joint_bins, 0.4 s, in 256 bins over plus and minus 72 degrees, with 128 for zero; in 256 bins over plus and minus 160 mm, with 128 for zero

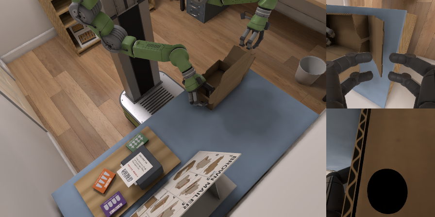R joints -27 -27 48 73 -11 -63 -39, 556 -63 23, 74 -5 -67, 0 100 -7, 5, tips 18 -8 128, 18 13 126, -18 12 128, -18 -9 129. L joints 22 -7 64 51 86 -144 -41, 515 250 111, 9 -44 -89, -3 89 -45, 25, tips 18 20 130, 18 -21 130, -18 -20 131, -18 21 130. Torso joints 732. Base. Camera 903 -532 939, -44 29 -85, 67 74 -9

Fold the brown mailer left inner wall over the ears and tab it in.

128 128 128 128 128 128 128 0 128 128 128 128 128 128 128 128 128 128 128 128 137 134 103 137 114 155 98 51 128 128 128 128 128 128 128 128 128 128 128 128 128 128 128 128
